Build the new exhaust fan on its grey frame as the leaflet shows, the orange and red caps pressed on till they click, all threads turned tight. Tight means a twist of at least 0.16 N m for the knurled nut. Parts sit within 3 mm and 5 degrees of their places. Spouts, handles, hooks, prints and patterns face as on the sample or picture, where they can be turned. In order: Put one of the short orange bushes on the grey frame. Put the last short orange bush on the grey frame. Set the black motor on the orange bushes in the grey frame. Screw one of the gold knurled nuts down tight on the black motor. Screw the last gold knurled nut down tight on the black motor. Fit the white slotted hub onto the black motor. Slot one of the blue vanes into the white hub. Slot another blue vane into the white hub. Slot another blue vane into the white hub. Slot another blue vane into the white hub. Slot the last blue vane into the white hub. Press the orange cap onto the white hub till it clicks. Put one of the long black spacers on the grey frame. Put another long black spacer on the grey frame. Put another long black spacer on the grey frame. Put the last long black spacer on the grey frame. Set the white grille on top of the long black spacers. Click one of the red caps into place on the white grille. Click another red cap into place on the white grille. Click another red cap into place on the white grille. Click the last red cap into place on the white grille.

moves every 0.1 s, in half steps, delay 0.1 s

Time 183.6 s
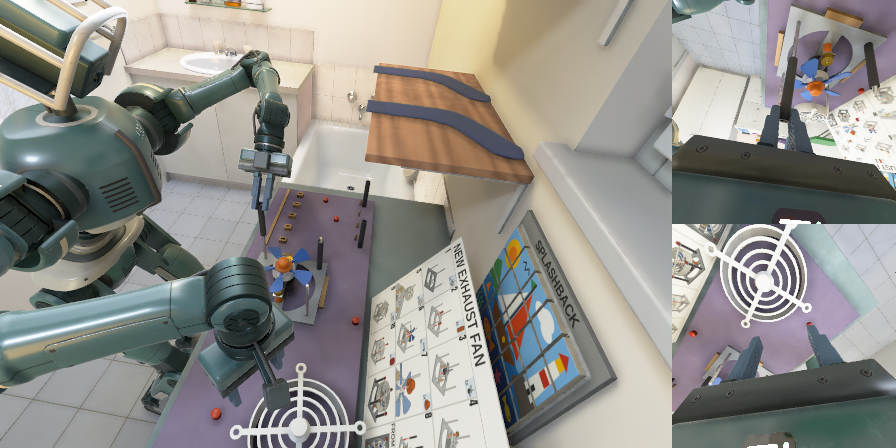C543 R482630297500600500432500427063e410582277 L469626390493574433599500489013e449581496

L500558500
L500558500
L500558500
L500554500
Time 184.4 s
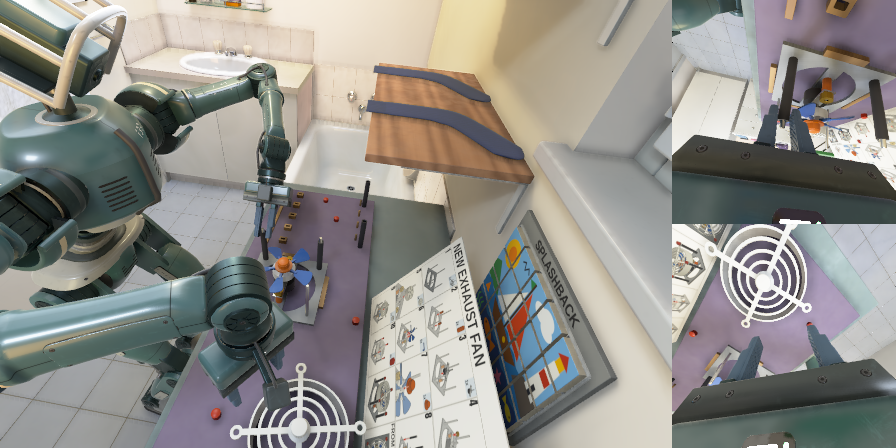C543 R482630297500600500432500427063e410581277 L469647390493574433599500490022e452589496

hold
hold
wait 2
L500480500
L500460503500502500500
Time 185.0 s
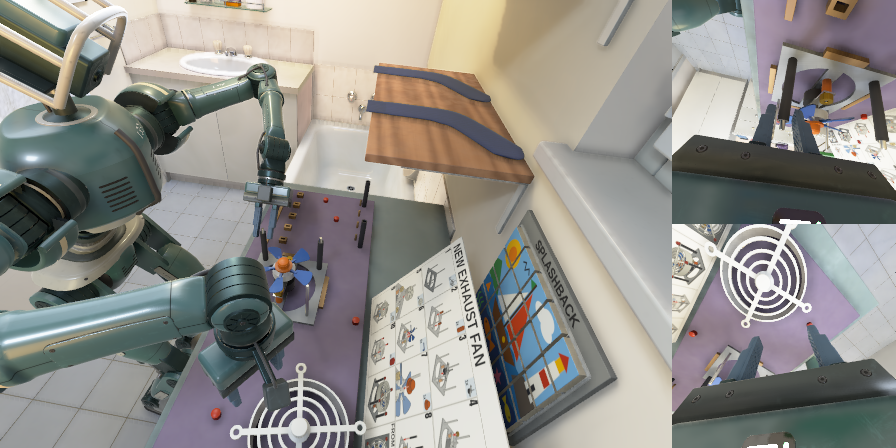C543 R482630297500600500432500427063e410581277 L469647390493574433599500490024e452589496

L502450516504508499500
L507454532512516499507
L514474557519528495500
L516498579527538492500
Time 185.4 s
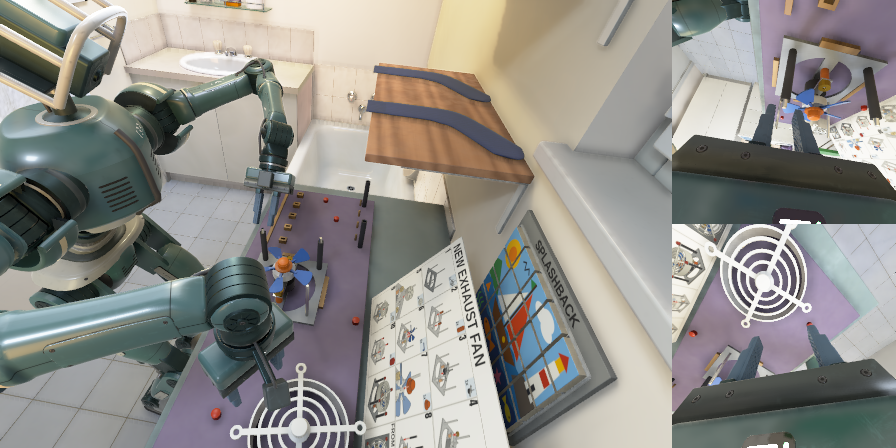C543 R482630297500600500432500427063e410581277 L469637394490577437599500483029e450586497

L519508589528544491500
L523510591529544488500
L524510590528544483500
L526508592526544482500e489486509
